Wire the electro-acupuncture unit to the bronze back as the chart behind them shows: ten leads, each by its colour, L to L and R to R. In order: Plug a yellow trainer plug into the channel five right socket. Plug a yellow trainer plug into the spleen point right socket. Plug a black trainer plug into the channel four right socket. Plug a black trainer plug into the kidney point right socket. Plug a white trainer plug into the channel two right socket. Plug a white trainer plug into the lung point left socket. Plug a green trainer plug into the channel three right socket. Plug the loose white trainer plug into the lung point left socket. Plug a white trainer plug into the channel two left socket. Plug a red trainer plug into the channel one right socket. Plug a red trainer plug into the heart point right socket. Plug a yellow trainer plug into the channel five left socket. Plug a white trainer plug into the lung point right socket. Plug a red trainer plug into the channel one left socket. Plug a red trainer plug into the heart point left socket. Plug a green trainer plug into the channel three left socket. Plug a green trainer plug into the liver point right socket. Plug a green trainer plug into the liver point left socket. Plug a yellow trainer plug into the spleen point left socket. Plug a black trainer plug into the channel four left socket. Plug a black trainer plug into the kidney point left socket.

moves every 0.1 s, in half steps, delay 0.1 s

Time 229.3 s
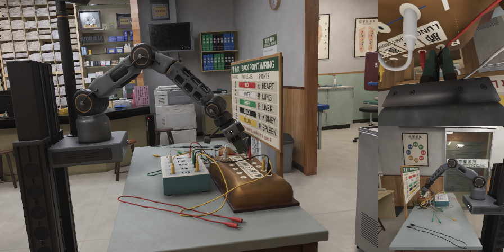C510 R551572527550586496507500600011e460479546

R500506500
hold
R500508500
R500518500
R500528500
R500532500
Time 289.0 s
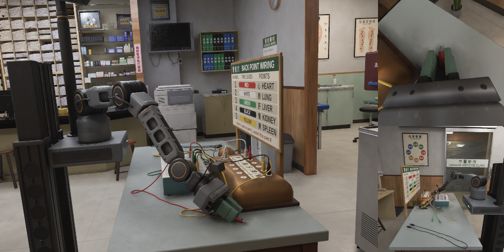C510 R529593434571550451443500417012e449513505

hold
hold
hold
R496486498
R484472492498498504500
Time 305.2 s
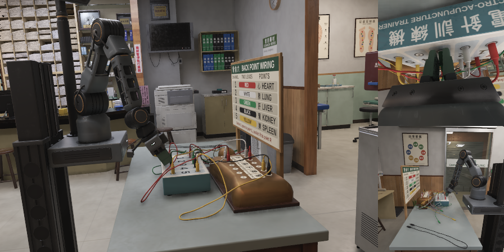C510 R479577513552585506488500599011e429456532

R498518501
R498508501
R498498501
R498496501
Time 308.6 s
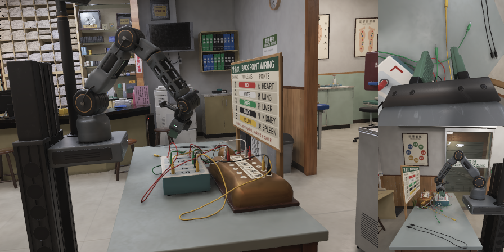C510 R483561570460570560542456579036e446461550

R508580539474490554500
R505586529473492547500
R502574519478494533500
R500556510483496521500
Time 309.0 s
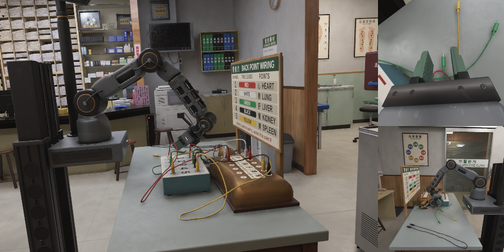C510 R485579578431558543546490588036e464482558

R500538503490498513500
R500524500495500507500
R500512500
hold
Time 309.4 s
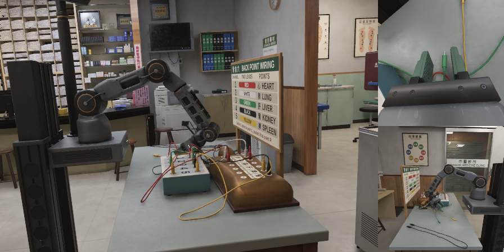C510 R485586578425554539546500589036e469493560

R500500500500500500500
hold
R500500500500500500491
R500510500
R498522501
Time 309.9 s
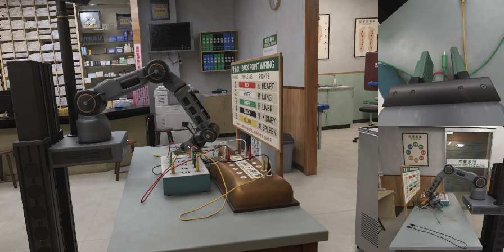C510 R485587579425554539546500589036e470493561

R498526501
R500524500
R500522500
R500520500
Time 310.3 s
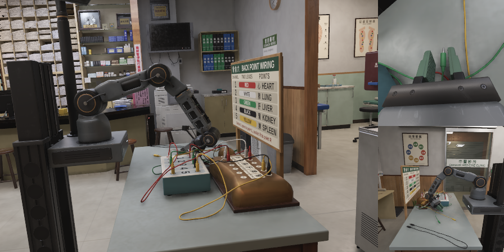C510 R485592579425554539546500589027e471497561

hold
R500504500
R500502500500500500474
hold
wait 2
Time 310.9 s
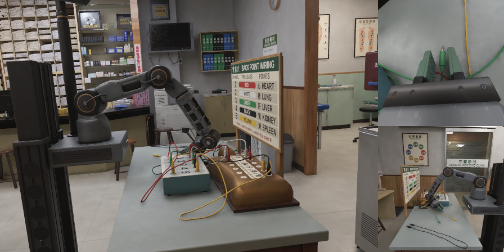C510 R485594579425554539546500589027e471499561

hold
hold
hold
hold
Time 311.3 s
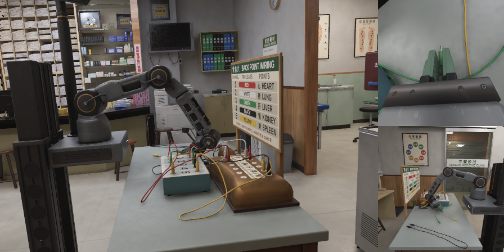C510 R485594579426555539546500589011e471499561

hold
hold
R500484500
R500460500499498498500
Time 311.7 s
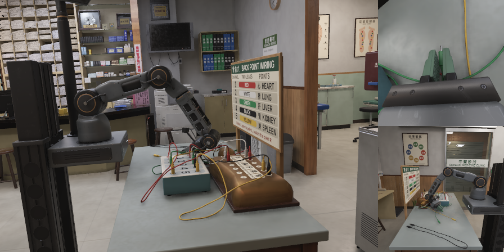C510 R485594579426555539546500589011e471499561

R505432496501498489500
R513412487504500476500
R529398469507502461500
R544396452507504451500
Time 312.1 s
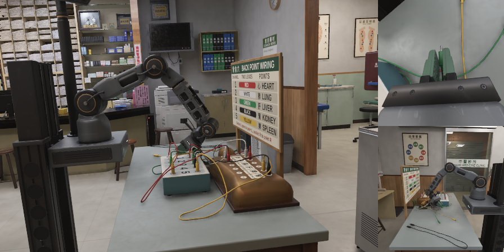C510 R486581578431561539545495589011e466486560

R559406436505504445500
R570420424502504442500
R578434415498504440500
R580444408494504441500
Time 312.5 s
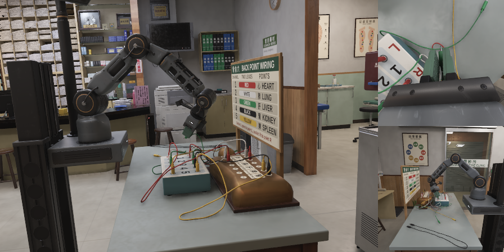C510 R498560564461582543541473587011e452467553

R585454402489500445500
R587464398486498447500
R589476394482498448500
R591484392479496451500
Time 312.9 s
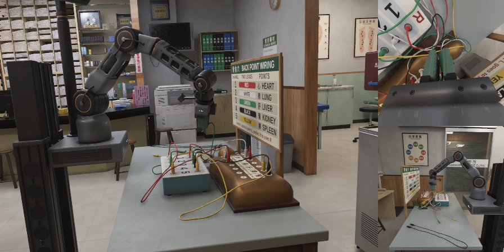C510 R516549543499593538528464589011e446462547

R591492392477494455500
R589502391475492459500
R588516389472492461500
R586530393470492462500
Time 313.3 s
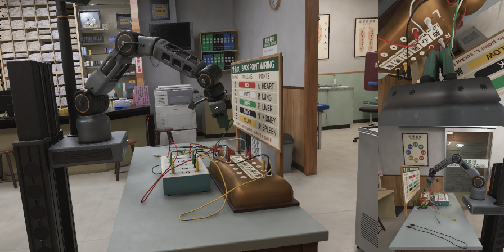C510 R535547519529593523513473595011e449468539

R577550403470490468500
R567566417470490475500
R546570443478492485500
R526566469485494491500
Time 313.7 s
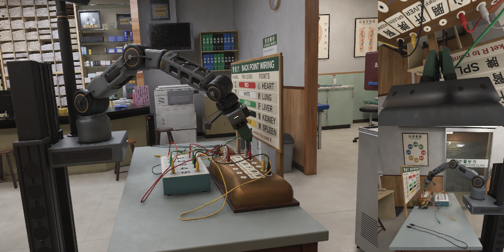C510 R552556498549587506501493600011e457482531

R511550488492496496500
R505532496
R500514500
R500506500500500500500
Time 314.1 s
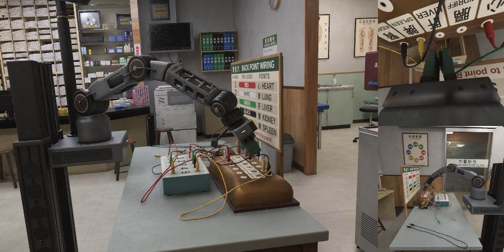C510 R555566494552585501497500600011e460491529

R500500500
hold
R500502500
R498512501
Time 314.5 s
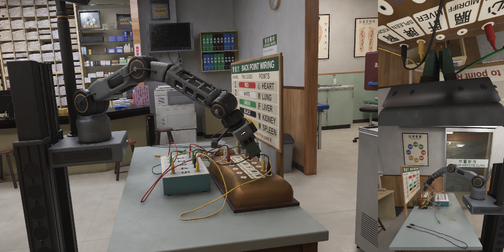C510 R555567494552585501497500600011e460491529

R498520501
R500520500
R500518500
R500516500
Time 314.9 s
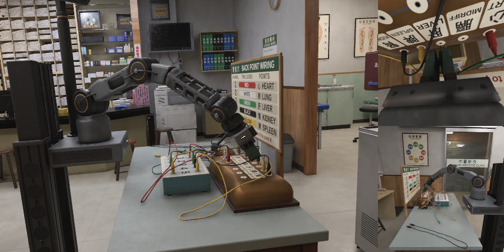C510 R555571494552585501497500600011e461492529

R500514500
R498510501
hold
hold
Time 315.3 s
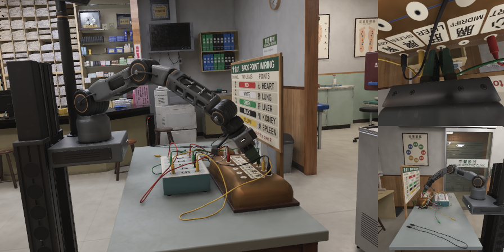C510 R555573494553585501498500600011e461494528

R498518501
R498532501
R500538500
R498542501
